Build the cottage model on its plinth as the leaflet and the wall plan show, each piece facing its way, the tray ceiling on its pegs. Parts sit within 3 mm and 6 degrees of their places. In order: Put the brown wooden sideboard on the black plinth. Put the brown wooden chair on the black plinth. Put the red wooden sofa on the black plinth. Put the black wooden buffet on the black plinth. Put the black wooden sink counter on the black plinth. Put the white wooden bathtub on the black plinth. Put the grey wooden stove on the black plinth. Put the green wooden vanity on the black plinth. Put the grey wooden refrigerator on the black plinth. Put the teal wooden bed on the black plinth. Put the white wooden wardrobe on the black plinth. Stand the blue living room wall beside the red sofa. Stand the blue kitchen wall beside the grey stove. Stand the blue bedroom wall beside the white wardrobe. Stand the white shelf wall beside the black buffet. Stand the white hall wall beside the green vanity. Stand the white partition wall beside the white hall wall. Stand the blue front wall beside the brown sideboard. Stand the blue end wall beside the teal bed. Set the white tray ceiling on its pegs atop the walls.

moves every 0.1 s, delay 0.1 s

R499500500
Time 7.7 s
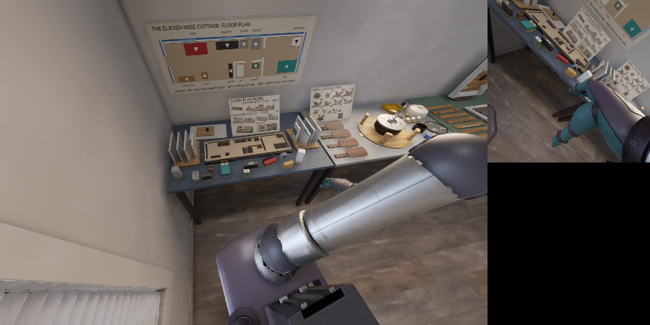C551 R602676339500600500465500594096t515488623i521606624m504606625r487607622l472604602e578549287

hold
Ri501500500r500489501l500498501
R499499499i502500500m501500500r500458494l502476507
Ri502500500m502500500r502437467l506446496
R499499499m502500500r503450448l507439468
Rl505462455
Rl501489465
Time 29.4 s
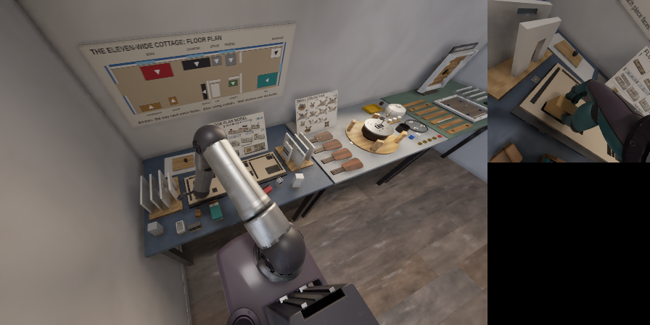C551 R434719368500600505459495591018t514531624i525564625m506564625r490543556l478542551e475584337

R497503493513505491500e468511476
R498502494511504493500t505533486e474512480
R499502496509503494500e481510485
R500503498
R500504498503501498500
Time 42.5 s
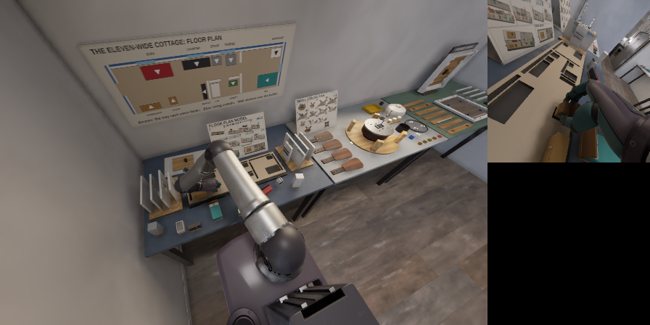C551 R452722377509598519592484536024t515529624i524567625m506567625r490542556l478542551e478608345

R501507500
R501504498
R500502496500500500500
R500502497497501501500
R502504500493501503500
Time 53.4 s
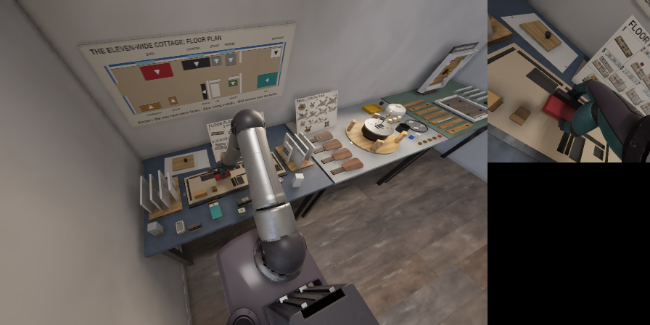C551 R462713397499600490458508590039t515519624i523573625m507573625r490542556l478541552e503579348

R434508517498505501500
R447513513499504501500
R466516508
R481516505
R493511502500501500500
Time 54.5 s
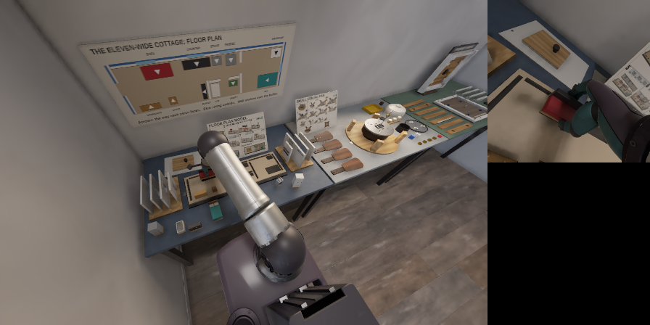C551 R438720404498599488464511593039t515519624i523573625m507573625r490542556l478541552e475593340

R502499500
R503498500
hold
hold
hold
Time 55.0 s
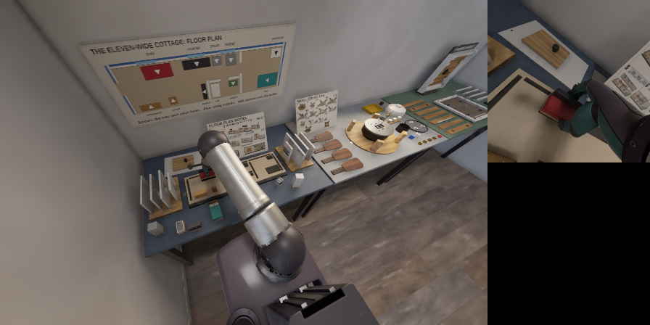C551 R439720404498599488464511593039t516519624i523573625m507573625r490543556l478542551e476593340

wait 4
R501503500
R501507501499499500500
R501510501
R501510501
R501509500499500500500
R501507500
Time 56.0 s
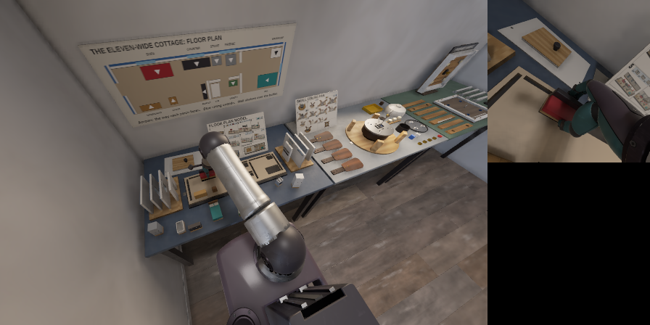C551 R439722404498599487463512592039t516519624i523573625m507573625r490543556l478542551e476595341

R502504502
R503502503
R503502502502500500500
R502504499505500500500
R500507496508500499500
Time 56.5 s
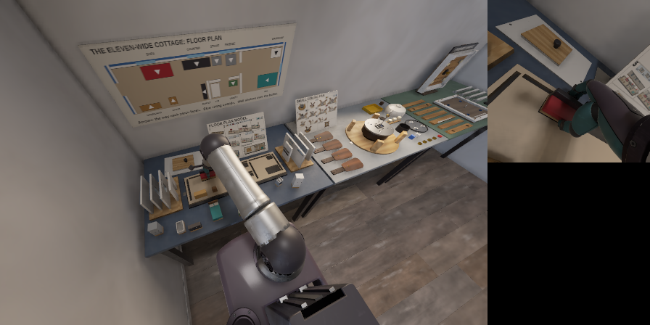C551 R439725405498599486464512592039t516519624i523573625m507573625r490543556l478542551e476598342

R500509494511500498500
R500509495509500498500
R500506497
R501503499
hold
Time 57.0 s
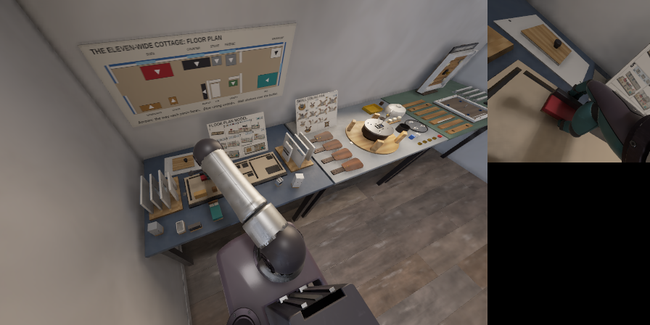C551 R439728404500600497464503593039t516519624i523573625m507573625r490543556l478542551e470600339

hold
Rt501528492i499487497m499487495
Rt500510499i500495500m500495499
Rt500499500i500501500m500501500
Rt500497500i500503500m500503500
Rt500496500i500505500m500505500
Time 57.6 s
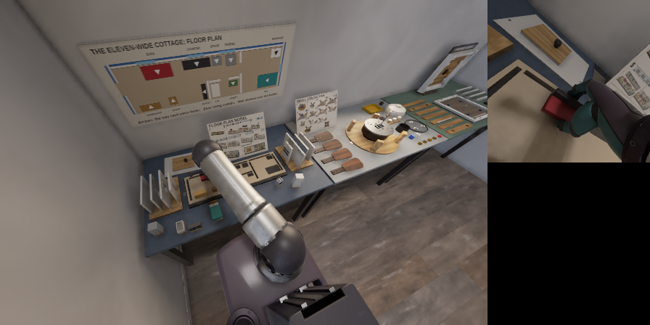C551 R439728404500600498464502593042t516517625i524574625m507574625r490543556l478542551e470600338

Rt499493500i500509500m500508500r500499504l500498503
Rt499496500i500505500m500505500r500499503l501497505
Rt499499500r500498508l501497505
Rl501499504
Rr500499505l500500504
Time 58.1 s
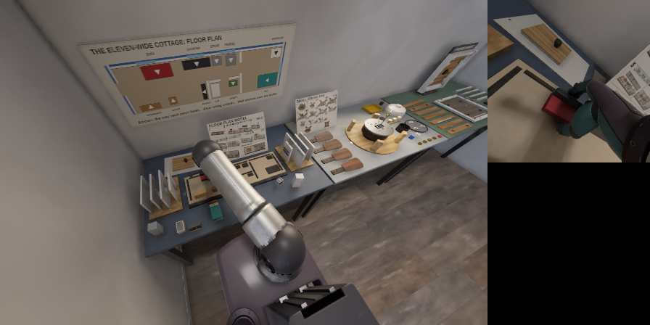C551 R439728404501600498464502593054t515512625i524581625m507581625r490540563l479539556e470601338

R501497499t500501500r500500506
R501491499r500500506
R501482499r500500502
R501467498r500500499
R501454496
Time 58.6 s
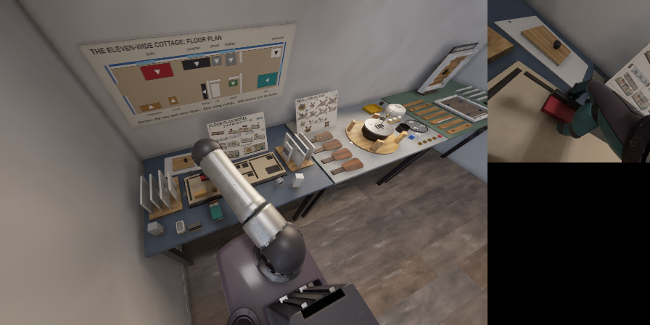C551 R439726404500600498464502593054t515512625i524581625m507581625r490540569l478539559e470599338

R501450485r500500498
R500455470
R497468450500500500500
R496482434
R495494422501501500500
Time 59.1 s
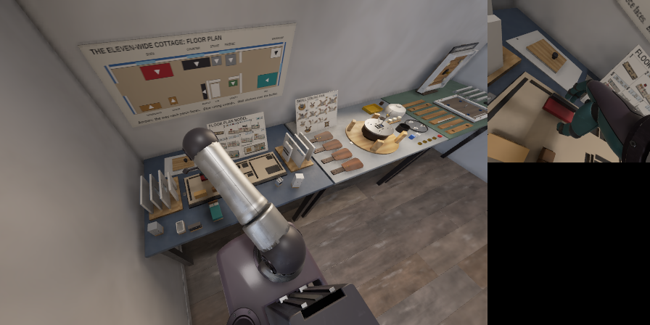C551 R438709394500600498464502593054t515512625i524581625m507581625r490540566l478539559e469582331

R495502417
R495505416e473489456
R496507415e474493455
R496507415
R496508415
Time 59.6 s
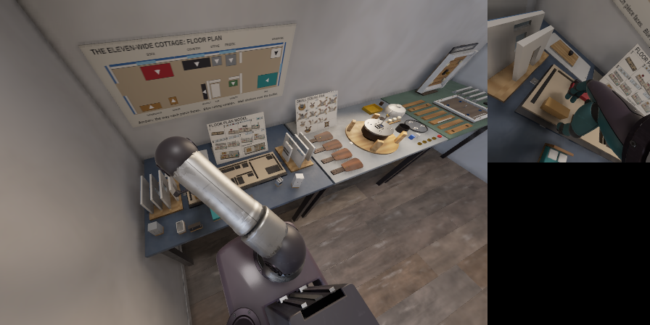C551 R435710362500600499465501594054t515512625i524581625m507581625r490540566l478539559e459575314

R496508416
R496508418501500500500
R497507426
R498506437
R499506455
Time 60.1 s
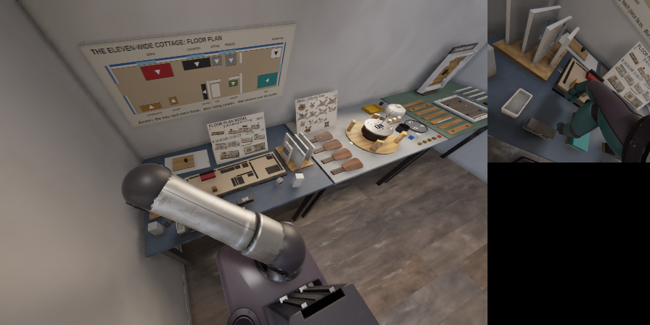C551 R433713331500600500465500594054t515512625i524581625m507581625r490540566l478539559e450575294

R500506470
R500504484
hold
hold
R501500499
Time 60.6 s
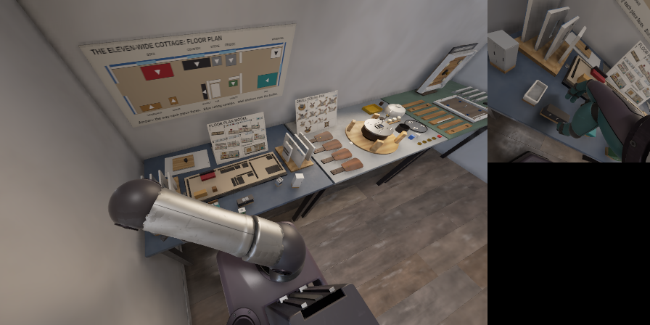C551 R432715321500600500465500594054t515512625i524581625m507581625r490540566l478539559e447577285

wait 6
R501504500t500511500i500489500m500489500
R501510500t500508499i500496499m500496499r500500499l501500500
R501517500t500503500i500497500m500497500r500501500l501500501
R501521500t500503500i500495500m500496500
R501523500i500496500m500496500
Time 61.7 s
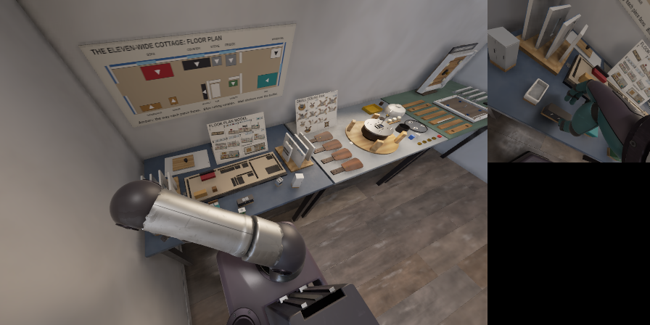C551 R432718321500600500465500594041t515520624i524576625m507575625r490540566l479539559e446579285

R501522500t500504500i500495500m500495500
R501519500t500512498i499495499m500495499r500500498l500500499
R501514499t500501500i500501500m499500500r500499500l500500499
R501508499t501511498i500495499m500495499r500500498l500500499
Rt500496501i501501501m500501501r500500501l500500501
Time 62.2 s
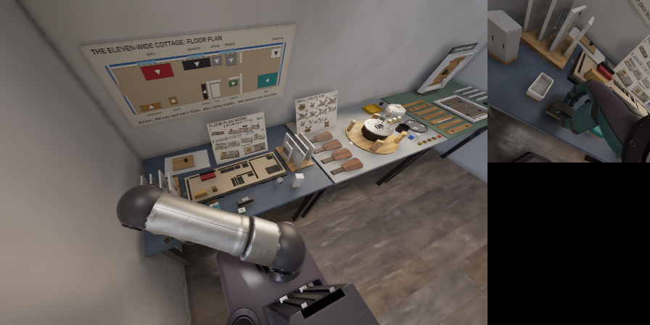C551 R432726321500600500465500594025t515528624i523569625m506569625r490540566l479539559e443587288

hold
Rr500500501
Ri500501500
hold
Rt500506500i500494500m500495500
hold
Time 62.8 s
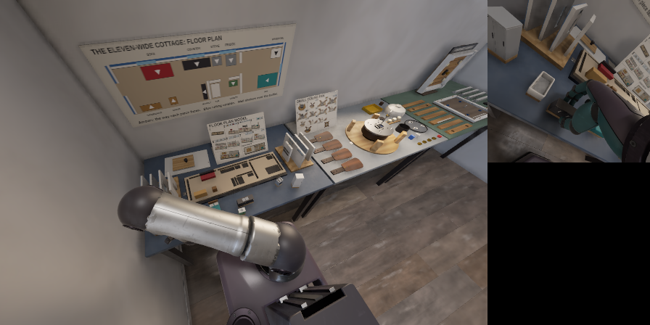C551 R432727321500600500465500594030t515525625i524569626m506569625r490540566l479539560e443588288

Rt500506500i500494500m500494500
Rt500505500i500494500m500495500
Rt500505500i500494500m500495500
Rt500501500i499498500m500494500
Rt500508497i499495498m500497498r500500499l500500499
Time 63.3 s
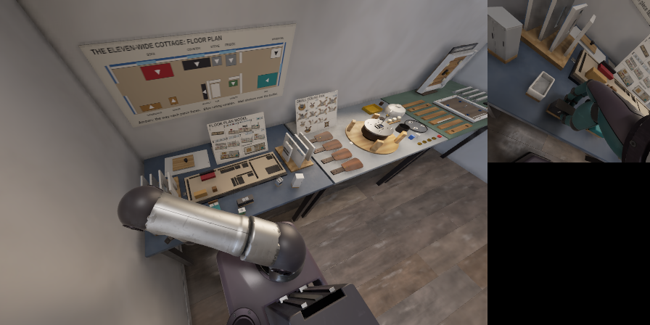C551 R432727321500600500465500594015t515531625i524561626m506561626r490540566l479539560e443588288

Rt502522492i498490496m499492495r500500497l500500497
Rt504534485i497484494m499487493l501500497
Rt504535484i497483493m499484492r500500497
R501498500i497482493r500500497l501501498
R501492500l501500498
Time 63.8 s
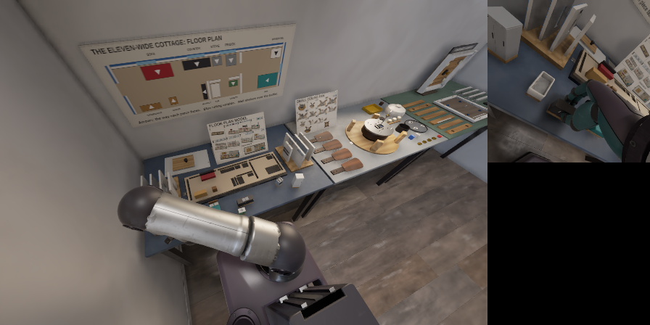C551 R432727321500600500465500594012t515534624i524560626m506561625r490540562l479540556e443588288

R502482501500502500500r500500497l500500498
R505465505499506500500r500500497l500500498
R510450511499511500500
R519443525498518501500r500501497l500501498
R529446538497526501500
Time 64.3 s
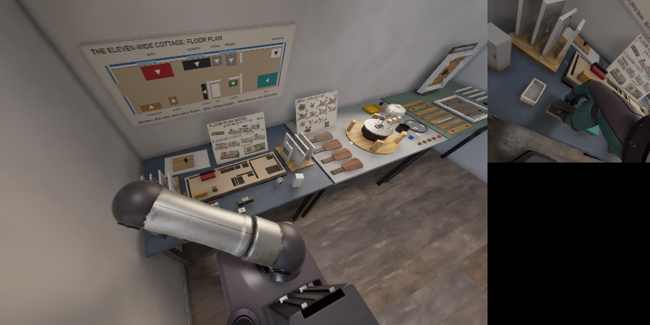C551 R433716323500600499471501596012t515534624i524560626m506561625r490540559l479540554e446580286

R539458552497533501500
R545471561496537501500t505533484r499501499l500501498
R549485566496540502500
R550495569497541503500
R552502570497542503500r500501499
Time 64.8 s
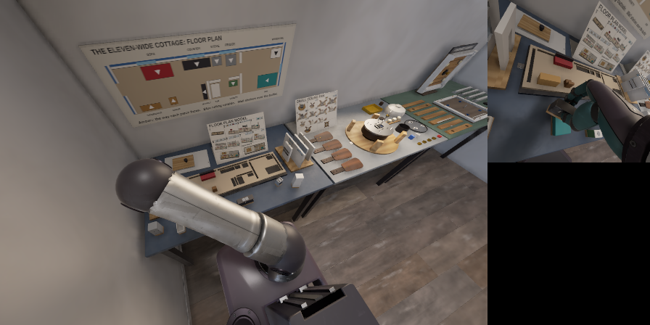C551 R450703347496600495522505597012t515534624i524560626m506561625r490542557l478542551e455567294

R553507570497542503500
R553509569497542503500e540511579
R553510568498542503500
R553510567499541504500
R551511566499540504500
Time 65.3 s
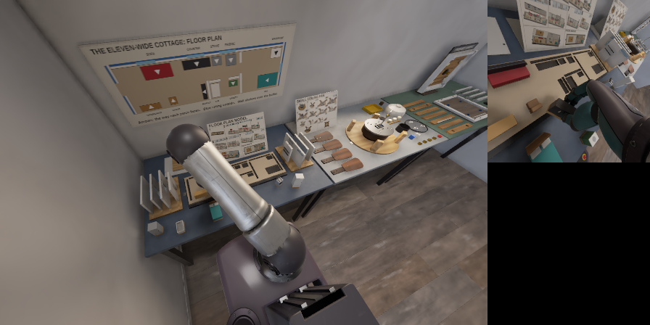C551 R468706372490599496567510574012t515534624i524560626m506561625r490542556l478542551e467569318

R546515558499536504500
R537519547500530503500
R525521531500520502500e517528528
R514519517500512501500
R507513507
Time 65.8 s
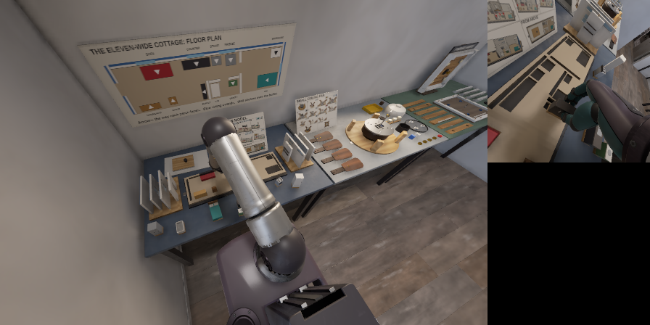C551 R483713391485599500591514539012t515534624i524560626m506561625r490542556l478542551e481579338

hold
hold
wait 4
R500500499
hold
hold
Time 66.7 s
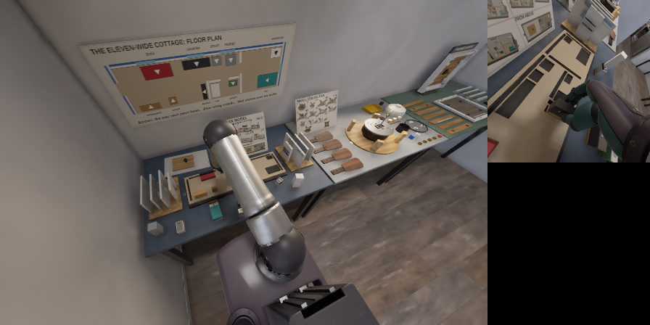C551 R484715393485599501592514536012t515534624i524560626m506561625r490542556l478542551e482583341

hold
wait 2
R501503500501501500500
R502506500502501499500
R502509500503501499500
R501509500503500499500
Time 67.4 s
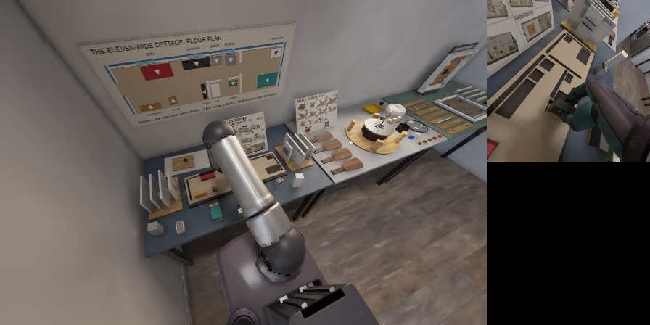C551 R484717393486599503592512536012t515534624i524560626m506561625r490542556l478542551e480584340

R501508500
R502506500
R503503499
R504502498500500499500
R502503498500500497500
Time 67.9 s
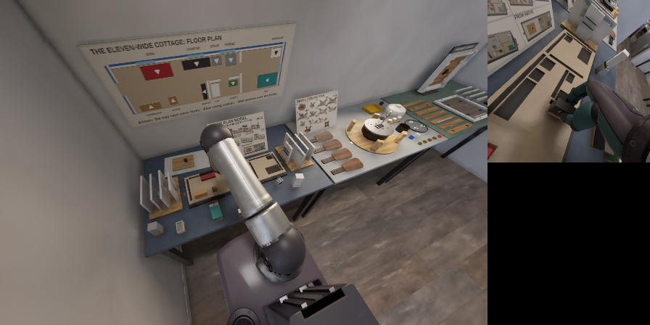C551 R484720393486599504593511536012t515534624i524560626m506561625r490542556l478542551e479587340

R499505499500501494500
R495507500499501490500i496481492r500501500
R493509500499501486500
R493508500499500488500
R496506500
